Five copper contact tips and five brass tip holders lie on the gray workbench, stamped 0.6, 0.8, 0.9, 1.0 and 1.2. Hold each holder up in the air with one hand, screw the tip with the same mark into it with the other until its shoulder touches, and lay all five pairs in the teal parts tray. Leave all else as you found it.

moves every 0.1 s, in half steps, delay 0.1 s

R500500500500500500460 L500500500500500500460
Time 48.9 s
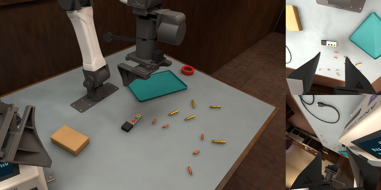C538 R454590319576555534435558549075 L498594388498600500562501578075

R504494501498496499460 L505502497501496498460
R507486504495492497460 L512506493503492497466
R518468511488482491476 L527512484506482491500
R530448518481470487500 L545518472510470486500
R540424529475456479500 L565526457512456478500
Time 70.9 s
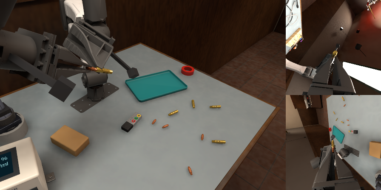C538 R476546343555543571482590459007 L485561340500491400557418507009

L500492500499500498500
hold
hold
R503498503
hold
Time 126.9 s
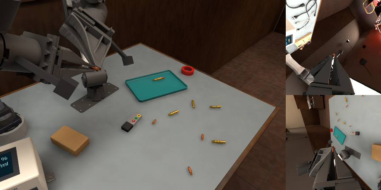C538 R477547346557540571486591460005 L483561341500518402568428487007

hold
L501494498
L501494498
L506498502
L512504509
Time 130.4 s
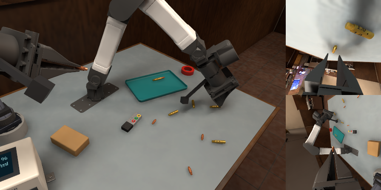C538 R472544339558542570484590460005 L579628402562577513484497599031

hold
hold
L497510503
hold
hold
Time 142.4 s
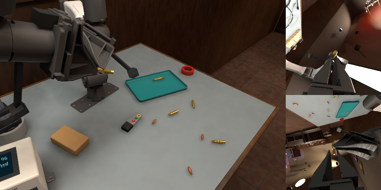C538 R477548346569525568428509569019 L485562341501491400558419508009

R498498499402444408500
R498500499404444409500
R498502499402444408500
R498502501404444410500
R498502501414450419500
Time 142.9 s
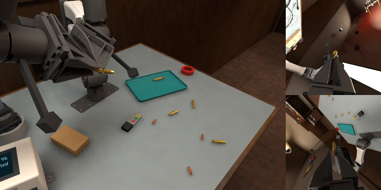C538 R478547345560534573448585503019 L485562341501491400558419508009

R498500501429458434500
R495500503455474459500
R495500505478486480500
R496502499
hold
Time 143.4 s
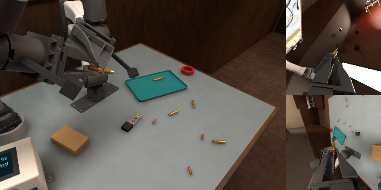C538 R478547345557541571486590459019 L485562341501491400558419508009

hold
R496500499498500499500
hold
hold
hold
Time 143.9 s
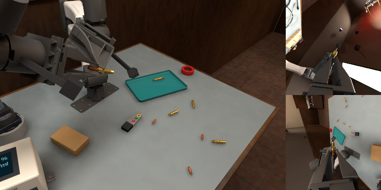C538 R478548346557542571486590459019 L485562341501491400558419508009

R494498498
R490498499503502503488
R492500500520512520500
R494500500541524540500
R496500501567538561497
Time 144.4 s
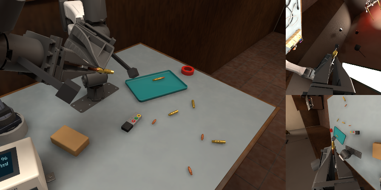C538 R477548346557540572479591465007 L485562341501491400558419508009

R495498503585546576500 L494488498497502495500
R495496503595552585500
R494494507599554588500
R494494509599552588500
R496494509601552589500
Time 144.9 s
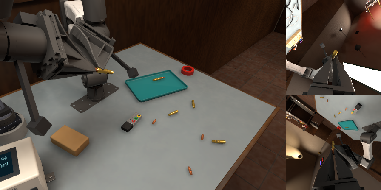C538 R477548345564529571431563537007 L485562341501491400557418508009

R497492510601552587500
R497490510601552587500
R500490508599552586500
R500490508601552587500
R502490507600554584500
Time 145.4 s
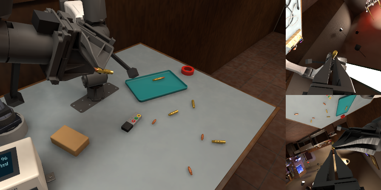C538 R477548345575526560447470579007 L485562341501491400557418508009

R502488507602554585500
R503490505602554585500
R505490505602554585500 L496488499
R505494505601554587500
R505496503600554584500
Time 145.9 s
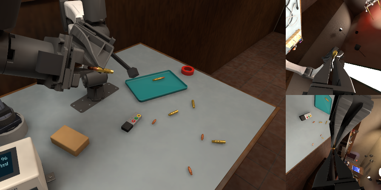C538 R477547345579536549518409537007 L485561341502491400557418508009

R503498503588548575500
R504500501570538558500
R502500499527514522500
R502500499482490481512
R499500504442468447500
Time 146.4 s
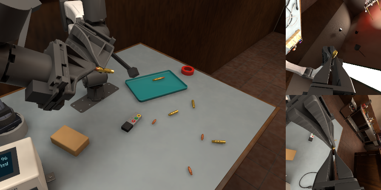C538 R478547345576545548557419485007 L485561341502491400557418509009

R498498506418454427500
R500498500407448415500
R499496502401446412500
R499496502402444410500
R499496502402444410500
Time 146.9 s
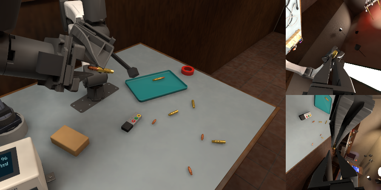C538 R477547346580532551501415552019 L485561341502491400557418508009

R499494502402444410500
R498494501402444410500
R496494501402444410500
R496492501402444410500
R498494501402444408500
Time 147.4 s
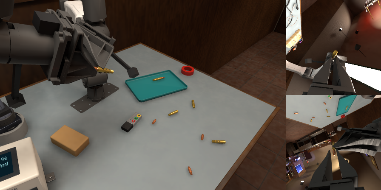C538 R477548346573524564437490577019 L485561341502491400557418508009

R498498499402444410500
R498502499401446412500
R498502499399446411500
R496502499399446413500
R497502497401446414500
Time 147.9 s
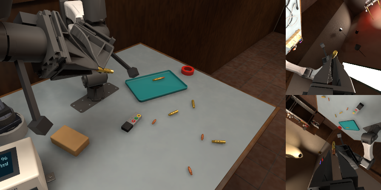C538 R477547346563530572440577521019 L485561341501491400557418508009

R496502499411450423500
R495502503428458437500
R495500505452472461500
hold
R498500499491496494500
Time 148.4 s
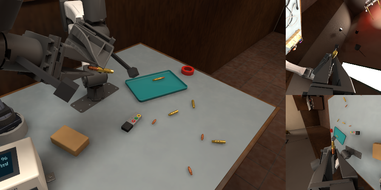C538 R477548346558541571485590460019 L485561341501491400557418508009

hold
hold
hold
hold
R498498499520512518488
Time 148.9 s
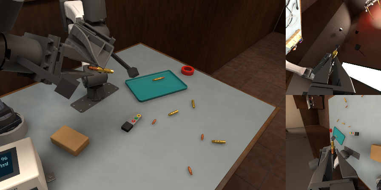C538 R477548346557541571486590458019 L485561341501491400557418508009

R498498499544524538500
R501498498570540562500
R499496502587548577497
R499494502597554588500
R498494506599554588500
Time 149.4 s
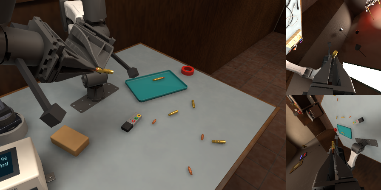C538 R477548345561533572448585505007 L485562341501491400557418508009

R500492506601554589500
R500492506601554587500
R500492506601554587500
R500492506602554585500
R503492505602554585500
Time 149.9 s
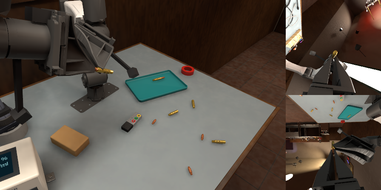C538 R477548345572525565431509572007 L485562341501491400557418508009

R503490505602554585500
R505492505602552585500
R505492503602554585500
R507492504602554585500
R506494502602554585500
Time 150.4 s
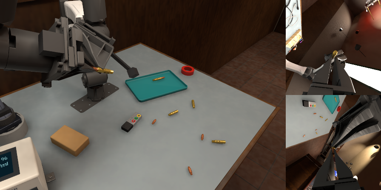C538 R477547345579531553488423563007 L485562341501491400557418508009

R506494502602554585500
R506496502600554584500
R506498502590548575500
R507498496572540558500
R505498497528516520500
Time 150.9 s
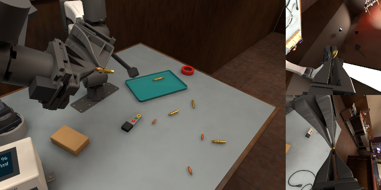C538 R478547345576544548554416491007 L485561341502491400557418509009

R505496497480490480513
R501494502442468447500
R501494502416454426500
R502492501405448413500
R504494499402446410500
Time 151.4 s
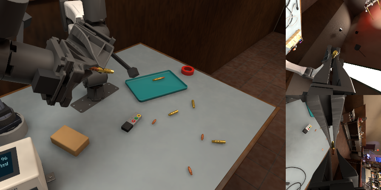C538 R477547346578538549532408521020 L485561341502491400557418508009

R502494501400446409500
R501494504400444409500
R498496506402444410500
R499496504401444412500
R497496503400444409500
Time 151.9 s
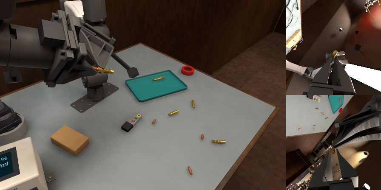C538 R478547346577526558458452577020 L485561341501491400557418508009

R497492503400444407500
R496492501402444408500
R496494499402444410500
R496500499401444412500
R496502501399444411500
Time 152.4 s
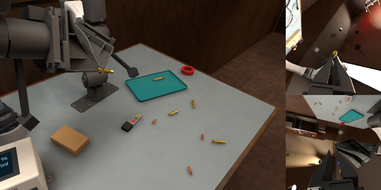C538 R478547346567526570429548551020 L485561341501491400557418508009

R496506499399444411500
R496504499403446414500
R496502499413452423500
R496500501426458437500
R493500504451472458500
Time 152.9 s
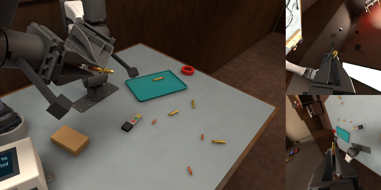C538 R478547345559538571471592475020 L485561341501491400557418508009

hold
hold
R499504498
R497504497501502504487
R496504501520510520500
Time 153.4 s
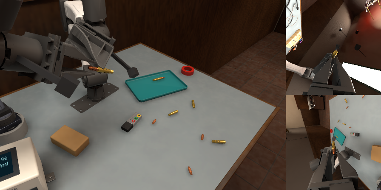C538 R477547345558541570487590459020 L485561341501491400557418508009

R496504499543524540500
R495504503569538562497
R496504499585548578500
R496500501595552587500
R495498505600554591500
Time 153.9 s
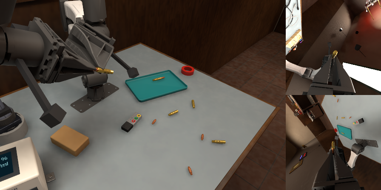C538 R477548345561533572449586504007 L485562341501491400557418508009

R496496507601554589500
R498496508601552589500
R498494508601552589500
R500492508601552589500
R500492506601552587500
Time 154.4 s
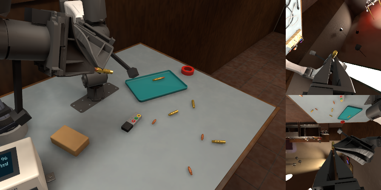C538 R477548345571525565431509572007 L485562341501491400557418508009

R500492506601554587500
R503492505601554587500
R503492505601554587500
R503492503601554587500
R503492503601554587500
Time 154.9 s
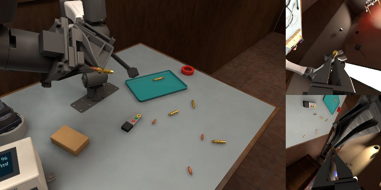C538 R477548345579531553488423563007 L485561341501491400557418508009

R506496502601554587500
R506498502600554584500
R506500500590548575500
R505500495569538560500
R502500501525514521500
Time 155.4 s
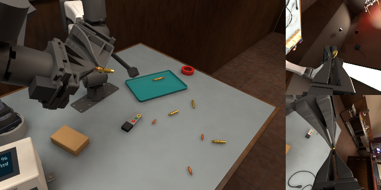C538 R477547345576543549554416491007 L485561341502491400557418509009

R502500499480490480513
R502500499442468447500
R501500504418454427500
R501500502407448415500
R504498499402446410500
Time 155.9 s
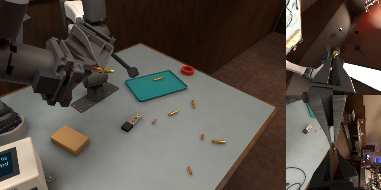C538 R477547346578538550531408522020 L485561341502491400557418509009

R504498501402444410500
R501498504402444410500
R499498504402444410500
R499498504402444410500
R498494501402444410500
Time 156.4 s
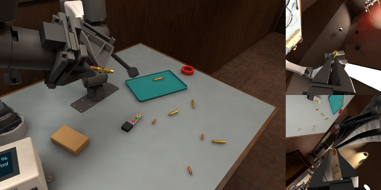C538 R477548346576527559457453577020 L485561341501491400557418508009

R496492501402444408500
R496490501402444408500
R496494499402444408500
R496498499402444410500
R496502499399444411500
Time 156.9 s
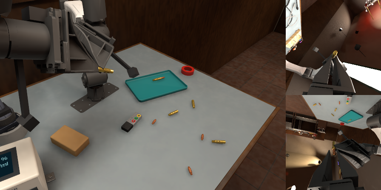C538 R477547346567526570428548550020 L485561341501491400557418508009

R498504499401444412500
R498502499401446414500
R498502501411450421500
R496500501426458435500
R495502503453472459500
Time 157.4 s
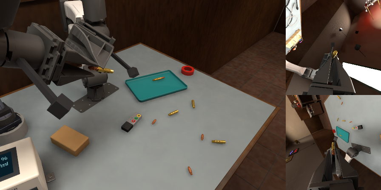C538 R478547345559538571472592474020 L485561341501491400557418508009

R495502503477486479500
hold
hold
R498502499520512520487
R498500499543524540500
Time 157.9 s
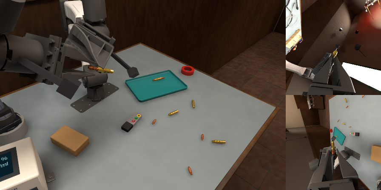C538 R477548346558541571486590459015 L485561341501491400557418508009

R497500497568540563500
R496500499585548578497
R498498499595554587500
R497498505598554590500
R497496505600554591500
